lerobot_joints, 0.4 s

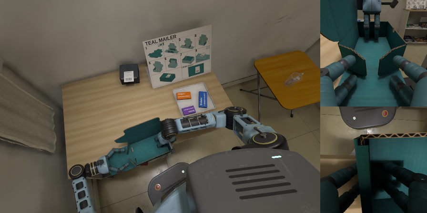R joints 35 29 -72 114 43 -92 -8, 325 -39 816, 1 8 -100, 13 99 8, 30, tips 19 -23 131, 19 23 131, -19 23 131, -19 -23 131. L joints -3 32 -4 80 106 -95 -16, 348 190 839, -12 -96 -24, -99 13 0, 58, tips 19 38 131, 19 -36 131, -19 -36 131, -19 36 131. Torso joints 736. Base. Camera 152 75 1701, 38 -20 -90, -48 -87 -1
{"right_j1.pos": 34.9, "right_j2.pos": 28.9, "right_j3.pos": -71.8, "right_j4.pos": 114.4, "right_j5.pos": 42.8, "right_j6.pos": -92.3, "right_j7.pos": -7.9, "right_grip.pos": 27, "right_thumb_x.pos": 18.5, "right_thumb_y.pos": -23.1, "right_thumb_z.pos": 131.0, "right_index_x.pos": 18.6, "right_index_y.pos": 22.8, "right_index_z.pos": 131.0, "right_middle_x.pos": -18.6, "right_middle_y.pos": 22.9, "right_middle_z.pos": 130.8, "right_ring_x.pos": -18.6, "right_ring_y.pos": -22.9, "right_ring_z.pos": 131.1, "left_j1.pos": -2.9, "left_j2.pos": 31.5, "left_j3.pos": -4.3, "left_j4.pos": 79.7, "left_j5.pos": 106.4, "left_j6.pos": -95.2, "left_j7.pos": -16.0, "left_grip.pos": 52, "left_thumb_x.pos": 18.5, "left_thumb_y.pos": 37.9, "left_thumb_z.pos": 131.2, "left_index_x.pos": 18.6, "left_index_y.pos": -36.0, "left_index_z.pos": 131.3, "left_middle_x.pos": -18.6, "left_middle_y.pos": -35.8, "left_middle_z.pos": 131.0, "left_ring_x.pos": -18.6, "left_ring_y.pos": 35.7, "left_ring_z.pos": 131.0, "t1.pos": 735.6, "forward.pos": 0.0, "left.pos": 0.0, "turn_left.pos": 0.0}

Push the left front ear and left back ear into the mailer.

{"right_j1.pos": 34.3, "right_j2.pos": 29.5, "right_j3.pos": -71.9, "right_j4.pos": 113.9, "right_j5.pos": 42.4, "right_j6.pos": -90.6, "right_j7.pos": -8.4, "right_grip.pos": 30, "right_thumb_x.pos": 18.5, "right_thumb_y.pos": -26.7, "right_thumb_z.pos": 132.4, "right_index_x.pos": 18.6, "right_index_y.pos": 22.6, "right_index_z.pos": 131.1, "right_middle_x.pos": -18.6, "right_middle_y.pos": 23.0, "right_middle_z.pos": 130.7, "right_ring_x.pos": -18.6, "right_ring_y.pos": -27.4, "right_ring_z.pos": 132.2, "left_j1.pos": -4.4, "left_j2.pos": 27.9, "left_j3.pos": -7.2, "left_j4.pos": 85.0, "left_j5.pos": 103.8, "left_j6.pos": -90.5, "left_j7.pos": -12.3, "left_grip.pos": 58, "left_thumb_x.pos": 18.5, "left_thumb_y.pos": 40.2, "left_thumb_z.pos": 130.6, "left_index_x.pos": 18.6, "left_index_y.pos": -40.7, "left_index_z.pos": 131.6, "left_middle_x.pos": -18.6, "left_middle_y.pos": -40.8, "left_middle_z.pos": 131.2, "left_ring_x.pos": -18.6, "left_ring_y.pos": 40.8, "left_ring_z.pos": 131.2, "t1.pos": 734.9, "forward.pos": 0.0, "left.pos": 0.1, "turn_left.pos": 0.0}
